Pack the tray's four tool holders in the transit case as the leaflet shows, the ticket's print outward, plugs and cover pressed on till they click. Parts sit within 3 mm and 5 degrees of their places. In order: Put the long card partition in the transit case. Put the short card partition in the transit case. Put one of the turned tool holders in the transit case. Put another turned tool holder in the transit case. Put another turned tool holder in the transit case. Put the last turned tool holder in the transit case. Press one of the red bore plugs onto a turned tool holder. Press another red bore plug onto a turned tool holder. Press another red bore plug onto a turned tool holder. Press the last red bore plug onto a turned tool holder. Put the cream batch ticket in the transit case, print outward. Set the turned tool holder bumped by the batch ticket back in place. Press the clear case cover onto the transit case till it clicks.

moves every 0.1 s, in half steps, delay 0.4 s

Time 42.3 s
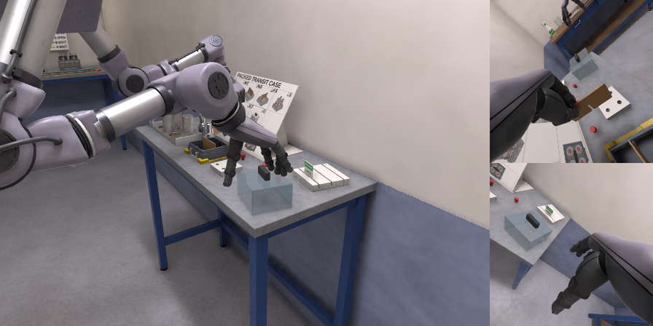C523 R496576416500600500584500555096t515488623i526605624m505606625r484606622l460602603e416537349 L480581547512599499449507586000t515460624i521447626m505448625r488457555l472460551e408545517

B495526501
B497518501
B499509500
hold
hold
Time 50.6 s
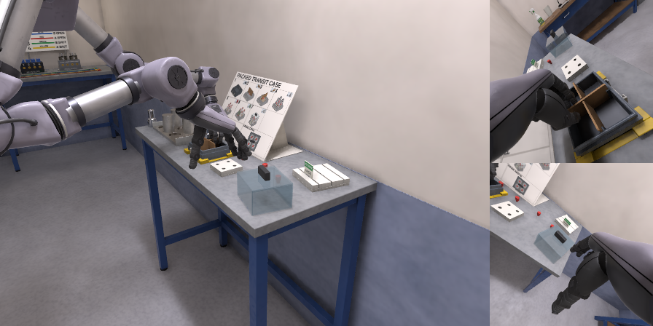C523 R478576436500600500583500555096t515488623i526605624m505606625r484606622l460602603e396537370 L465611568500600499449501586014t515468624i522439625m505439625r489461563l473462557e398537542

L433482573500466500500i501491500m500492500
L428484576500462500500
L432486571500462500500
L431486574500462500500
L431486574500462500500
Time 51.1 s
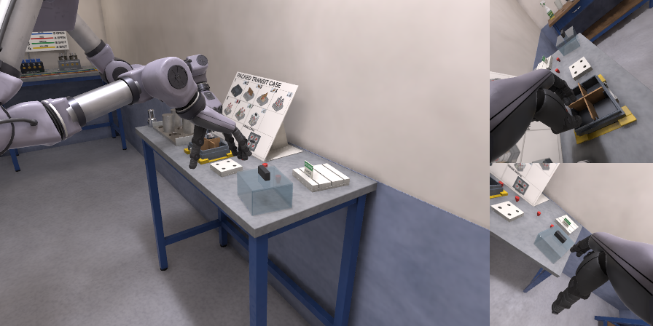C523 R478576436500600500583500555096t515488623i526605624m505606625r484606622l460602603e396537370 L458600575500600499440501580029t515475624i522431625m505430625r489460566l473463559e386543544

L431484576500462500500
L431486574500464500500
L431486574502464499500
L431486574502462499500
L431488574500462500500
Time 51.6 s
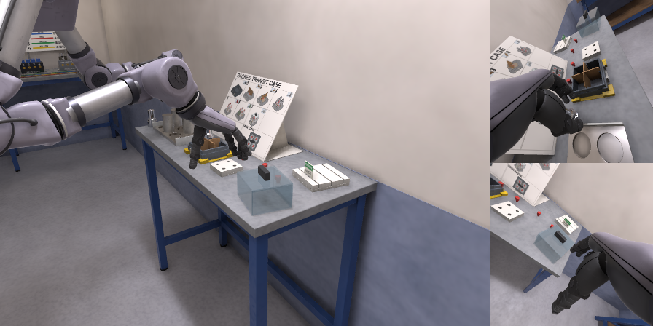C523 R478576436500600500583500555096t515488623i526605624m505606625r484606622l460602603e396537370 L438596597500600499414500551043t515482624i523423625m505424625r489460566l473463559e363545554

L431492574500462500500
L431498574500464500500
L430500572502464499500
L431500574502462499500
L433500573500462500500
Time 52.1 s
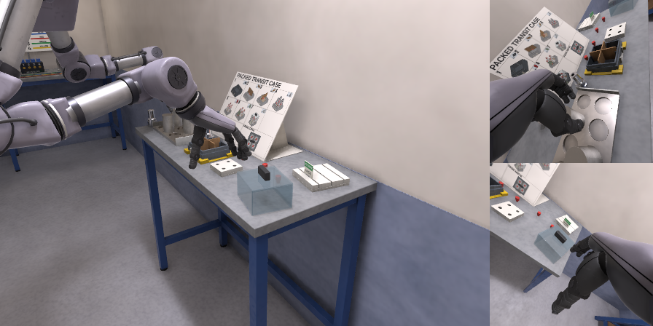C523 R478576436500600500583500555096t515488623i526605624m505606625r484606622l460602603e396537370 L422592614500600500403500522043t515482624i523423625m505424625r489460566l473463559e342538565

L431502574501462502500
L431502574503464501500
L431504574503464501500
L434504570500464500500
L440504564500466500500
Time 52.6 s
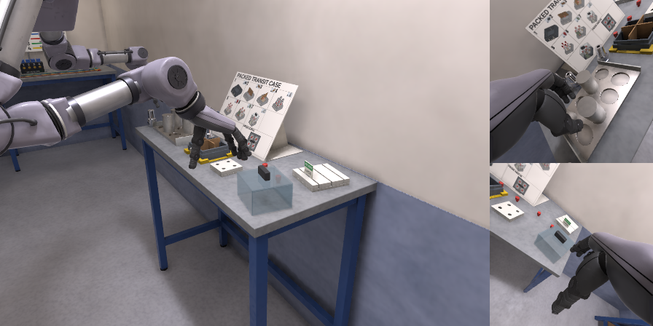C523 R478576436500600500583500555096t515488623i526605624m505606625r484606622l460602603e396537370 L402592636501600499401500484043t515482624i523423625m505424625r489460566l473463559e330529571

L453512550501474502500
L470524533501484502500
L486526515501492502500
hold
hold
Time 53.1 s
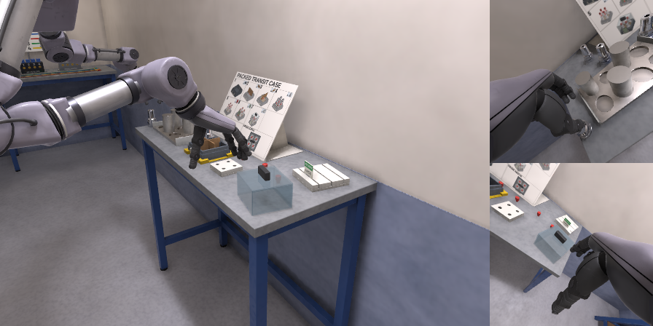C523 R478576436500600500583500555096t515488623i526605624m505606625r484606622l460602603e396537370 L384592655501600500412500453043t515482624i523423625m505424625r489460566l473463559e327523575

hold
L500502500
L501510502
L501520502500498500500
L501532502
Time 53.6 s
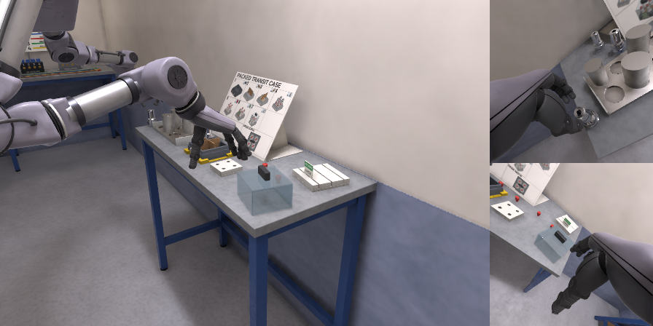C523 R478576436500600500583500555096t515488623i526605624m505606625r484606622l460602603e396537370 L380596660500600500416500446043t515482624i523423625m505424625r489460566l473463559e330524576

L500538500t500498500i500502500m500501500
L500534500t500494500i500505500m500505500
L500528500t500491500i499508500m500508500
L500516500t500489500i499510500m500510500
Lt500489500i499511500m500511500
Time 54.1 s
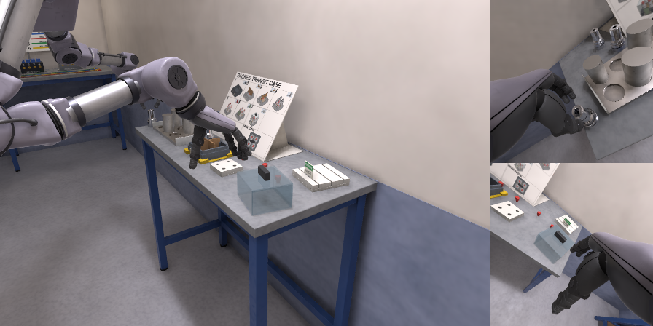C523 R478576436500600500583500555096t515488623i526605624m505606625r484606622l460602603e396537370 L380599660500600500416500445043t515482624i523423625m505424625r489460566l473463559e334526576

Lt501497499i500502499m500502499
Lt502484495i500507498m500507497r500500498l500500498
Lt504469487i499513495m500513493r500500497
Lt504465484i499517494m500516492l500500497
Lt504467485r500500497
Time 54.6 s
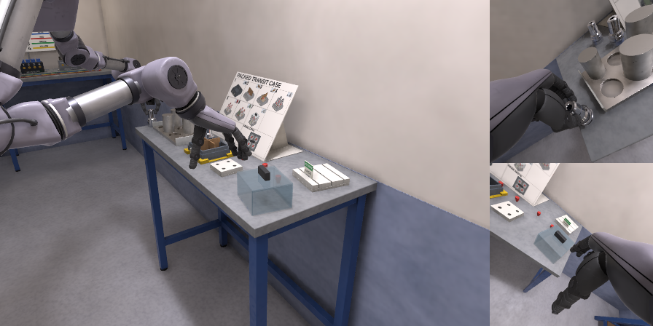C523 R478576436500600500583500555096t515488623i526605624m505606625r484606622l460602603e396537370 L380606660500600500416500445025t514473625i522433626m505433626r489460566l473463559e339527576

Lt504466485i498520493m500519492r500500497l500500498
Ll500500498
Lr500500497l500500498
L500496500
L501476497r500499497l500499498
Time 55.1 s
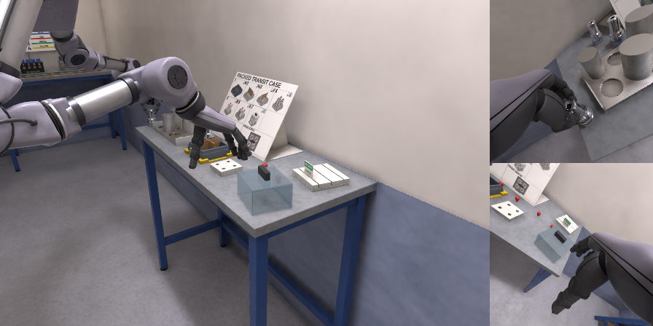C523 R478576436500600500583500555096t515488623i526605624m505606625r484606622l460602603e396537370 L380606660500600500416500445021t515470623i522434625m505433625r489460563l473463557e339527576

L504452491
L508434474
L517428453r500499498l500499498
L524434433
L530442419
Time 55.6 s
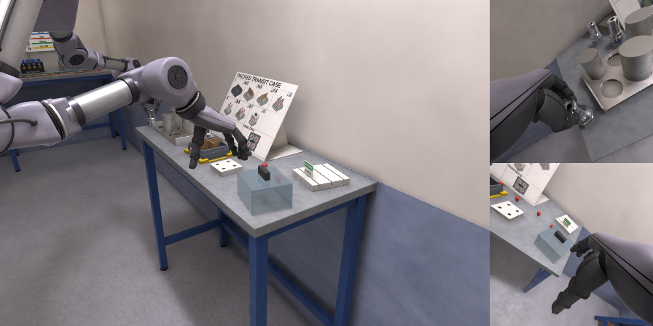C523 R478576436500600500583500555096t515488623i526605624m505606625r484606622l460602603e396537370 L380606660500600500416500445021t515470624i522434625m505434625r489460559l473463554e337527576

L533450412499500498500
L534452409r500499500l500499499
L535460408
L536470406
L535486404
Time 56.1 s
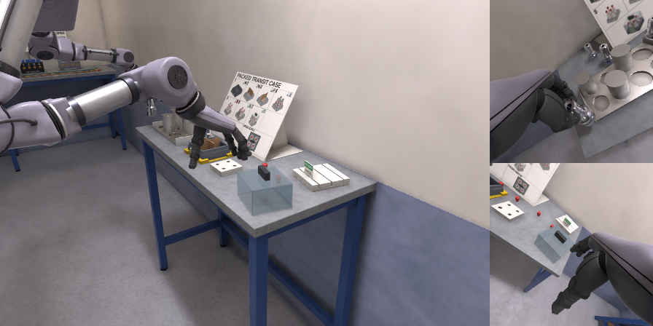C523 R478576436500600500583500555096t515488623i526605624m505606625r484606622l460602603e396537370 L384589648499600501416500445021t514470624i522434625m505434625r488458556l472461552e315520572

L535496400
L537504399
L537506403
L539506402499500498500
L536506401
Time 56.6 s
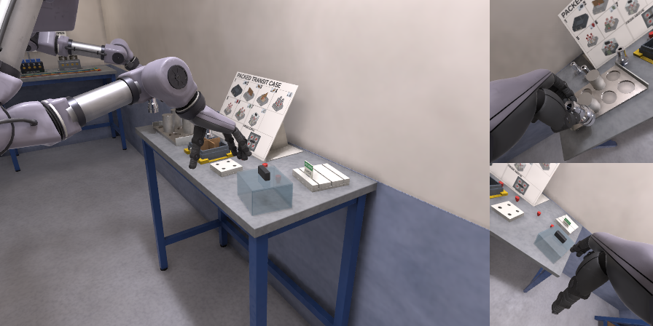C523 R478576436500600500583500555096t515488623i526605624m505606625r484606622l460602603e396537370 L393579624499600501416500445021t514470624i522434625m505434625r488457556l472460550e303514568

L535506404
L534504409
L529504421498500501500
L521502444
L511500471
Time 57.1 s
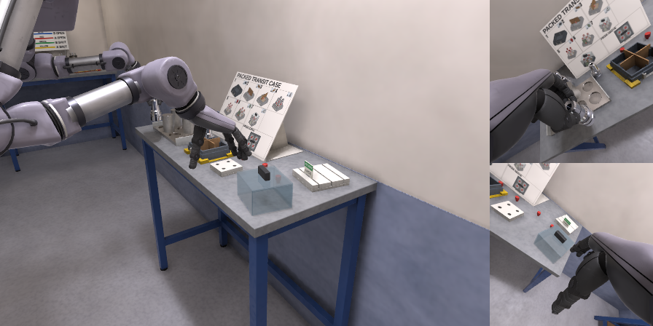C523 R478576436500600500583500555096t515488623i526605624m505606625r484606622l460602603e396537370 L403580594500600501417501445021t514470624i522434625m505434625r488457556l472460550e310537544

hold
hold
hold
B501499500
B506495500
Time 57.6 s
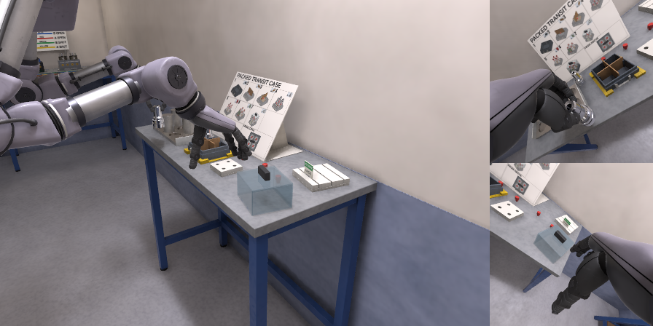C523 R478576436500600500583500555096t515488623i526605624m505606625r484606622l460602603e396537370 L410581577500600500417500445021t514470624i522434625m505434625r488457556l472460550e325551517

B516488499
B528479498
B539472497
B546467497
B548464497
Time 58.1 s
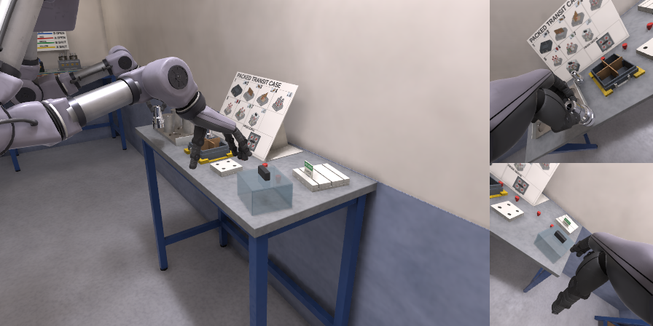C523 R478576436500600500583500555096t515488623i526605624m505606625r484606622l460602603e397537370 L410581576500600500417500445021t514470624i522434625m505434625r488457556l472460550e326551517

B548464497
B545467497
B539472498
B530478499
B518486499
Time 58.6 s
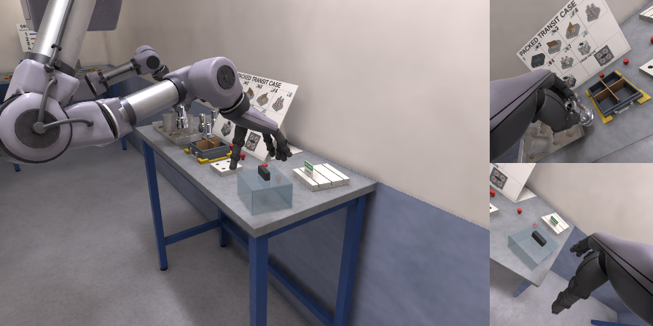C523 R504576434500600500584500555096t515488623i526605624m505606625r484606622l460602603e421537369 L437581575500600500416500446021t514470624i522434625m505434625r488457556l472460550e352551517

hold
hold
hold
hold
hold
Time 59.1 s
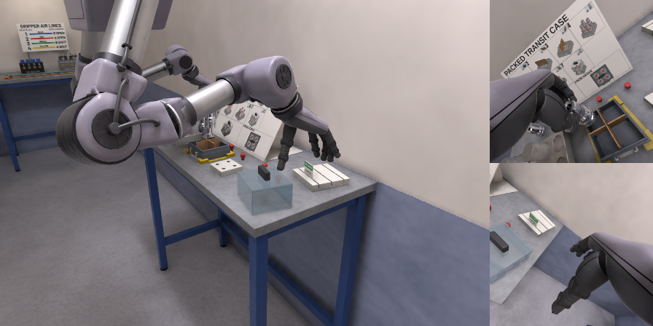C523 R527576431500600500584500554096t515488623i526605624m505606625r484606622l460602603e444537367 L461581573500600500416500446021t514470624i522434625m505434625r488457556l472460550e375551516

hold
L500500500
L499512503
L500526504
L499532507
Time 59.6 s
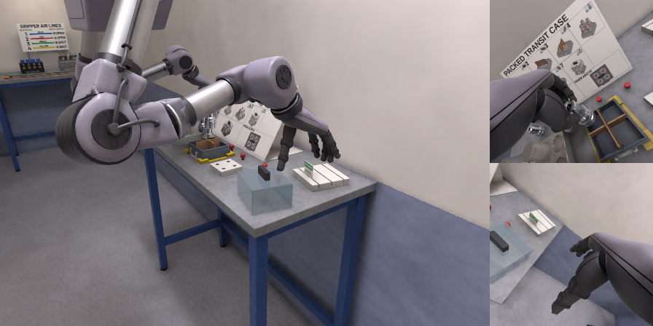C523 R527576431500600500584500554096t515488623i526605624m505606625r484606622l460602603e444537367 L461581573500600500416500446021t514470624i522434625m505434625r488457556l472460550e375551516

L500528504
L499518503
hold
hold
hold
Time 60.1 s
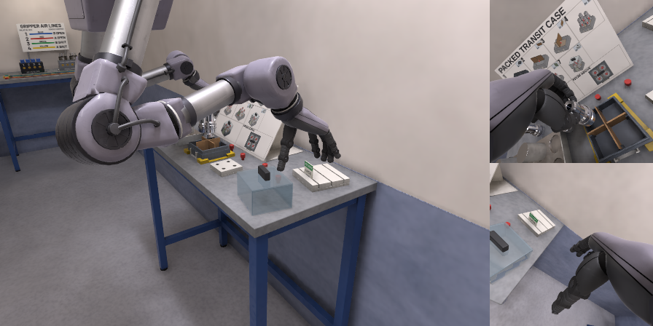C523 R527576431500600500584500554096t515488623i526605624m505606625r484606622l460602603e444537367 L461587574500600500416500446021t514470624i522434625m505434625r488457556l472460550e375551515

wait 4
L499504498500498500500
L499512498
L499522498
L498532501m500520491
L498544501
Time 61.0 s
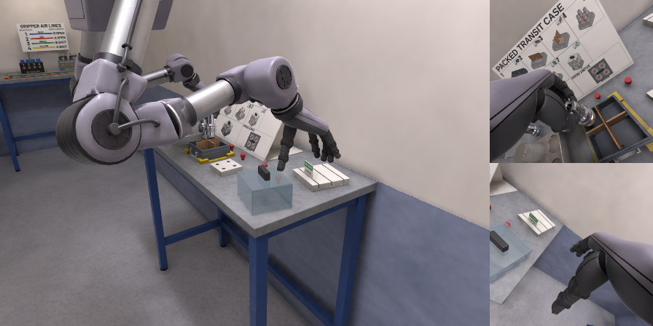C523 R527576431500600500584500554096t515488623i526605624m505606625r484606622l460602603e444537367 L461589574500600500416500446021t514470624i522434625m505434625r488457556l472460550e375551515

L500550500
L502546499
L500536500
L500524500
L500516500
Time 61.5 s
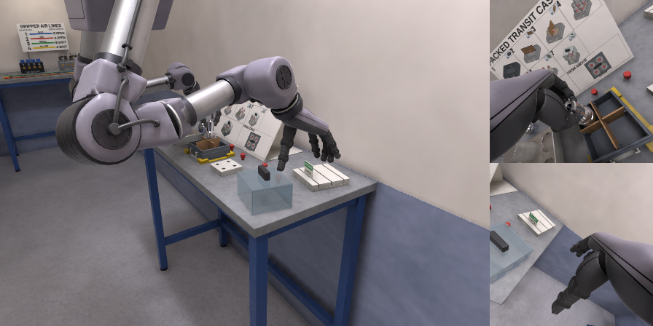C523 R527576431500600500584500554096t515488623i526605624m505606625r484606622l460602603e444537367 L460597574500600500416500446021t514470624i522434625m505434625r488457556l472460550e376551512

hold
hold
hold
L500502500t502482494i499510497m500510496
Lt500499500i500501500m500501500
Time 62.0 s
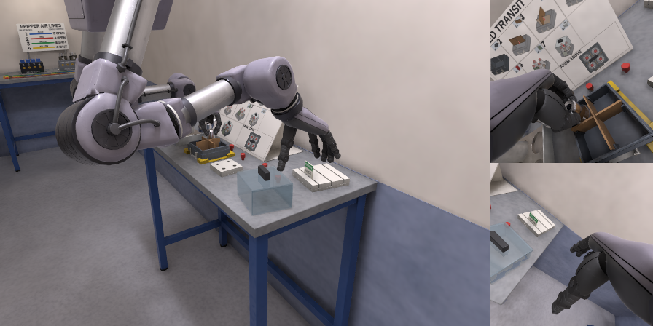C523 R527576431500600500584500554096t515488623i526605624m505606625r484606622l460602603e444537367 L461605574500600500416500446021t514470624i522434625m505434625r488457556l472460550e377552510

Lt500501500i500499500m500499500
hold
Lt500500499i500499500m500499500
Li500499500m500499500
Lt500504500i500495500m500495500
Lt500506501i501494500m500494500r500502505l500501504
Lt501505501i500496500m500496500r500501505l501502506
Li500499500m500499500r500500506l501502507
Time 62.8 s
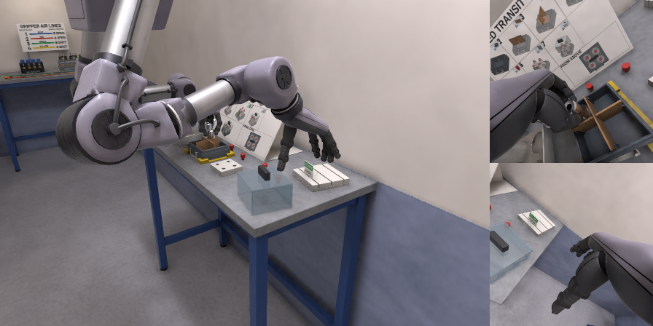C523 R527576431500600500584500554096t515488623i526605624m505606625r484606622l460602603e444537367 L461605574500600500416500446026t514473624i522432625m505432625r488457556l472460550e377552510

L500486500t501500500i500502500m500502500r500501505
L499464503r500501505l500500503
L498450508i500501500l500500502
L494448517
L485458538t500504500i500496500m500496500
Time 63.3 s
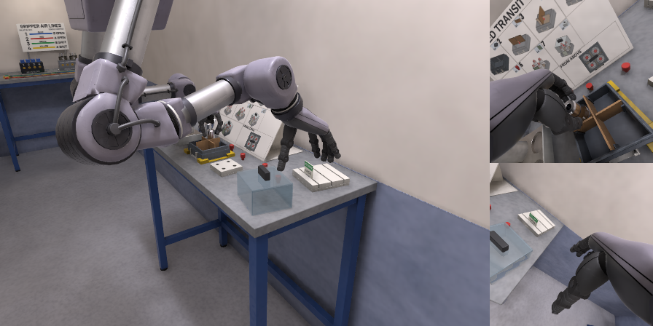C523 R527576431500600500584500554096t515488623i526605624m505606625r484606622l460602603e444537367 L461605574500600500416500446036t515478624i523427625m505427625r488458562l473462557e377552510

L476472562t500505500i500495500m500495500
L471482583
L472488596
L478490602
L481492603
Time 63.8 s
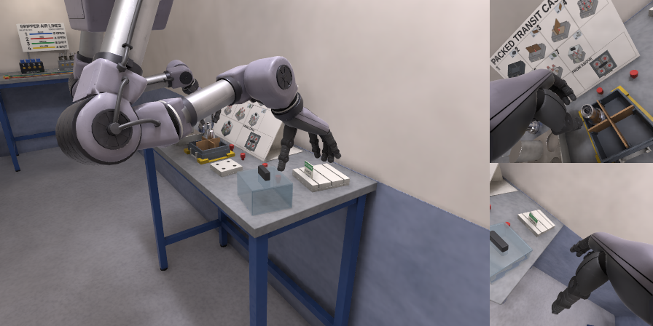C523 R527576431500600500584500554096t515488623i526605624m505606625r484606622l460602603e444537367 L458594580500600500416500446037t515480624i523427625m505427625r489459566l473462559e372550518

L485494603
L490494603
L496494606
L501494607
L507496604
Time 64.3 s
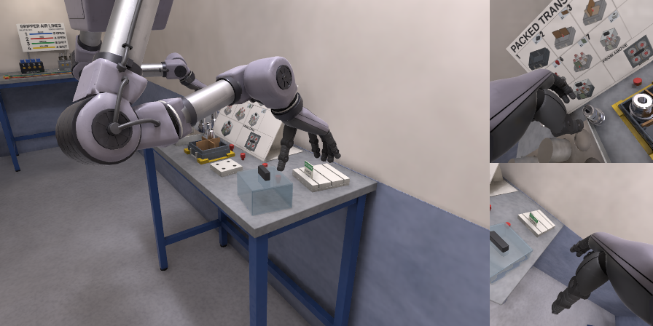C523 R527576431500600500584500554096t515488623i526605624m505606625r484606622l460602603e444537367 L452591606500600500416500446044t515483624i523424625m505424625r489459566l473462559e363537547

L511498604
L515506599
L521516594
L521526578
L516532553
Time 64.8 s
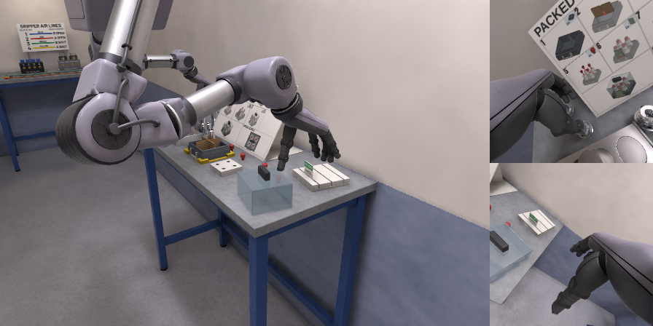C523 R527576431500600500584500554096t515488623i526605624m505606625r484606622l460602603e444537367 L452590634500600499416500446044t515483624i523424625m505424625r489459566l473462559e373531563

L509528527
L505516509
hold
hold
L501512497
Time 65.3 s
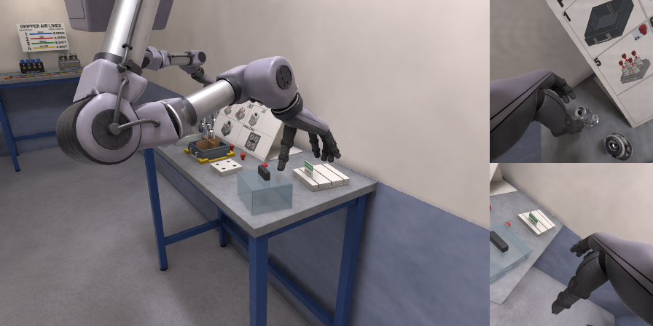C523 R527576431500600500584500554096t515488623i526605624m505606625r484606622l460602603e444537367 L457595654501600499416500446044t515483624i523424625m505424625r489459566l473462559e398531572

L501524497
L501534497
L500536500t500498500i500501500m500501500
L500534500t500494500i500505500m500505500
L500528500t500491500i499508500m500508500
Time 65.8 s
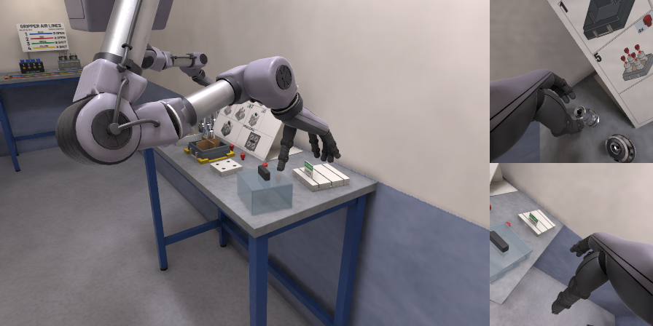C523 R527576431500600500584500554096t515488623i526605624m505606625r484606622l460602603e444537367 L457597655500600500416500446044t515483624i523424625m505424625r489459566l473462559e402531572

L500518500t500489500i499511500m500511500
Lt500489500i499511500m500511500
Lt500498500i500501500m500501500
Lt501484495i500506498m500506497r500500498l500500498
Lt503470488i499513495m500512494r500500497
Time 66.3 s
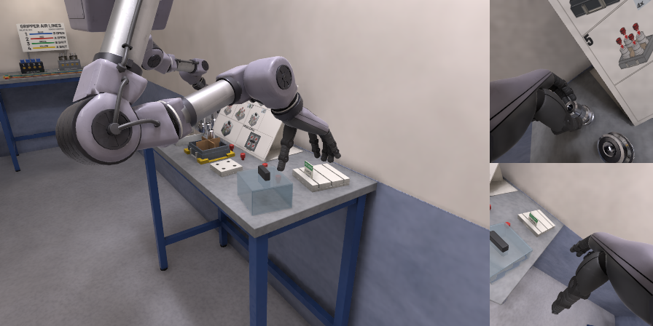C523 R527576431500600500584500554096t515488623i526605624m505606625r484606622l460602603e444537367 L457606654500600500416500446032t515476624i523430625m505429625r489459566l473462559e408530572

L498500501t504465484i499518493m500516492l500500497
Lm500516492r500500497
Lt504465484i498521493m500520491r500500497l500500498
Lt503468487i498519494m500518493l500500498
Lt502476491i499515496m500514495r500500497l500500498
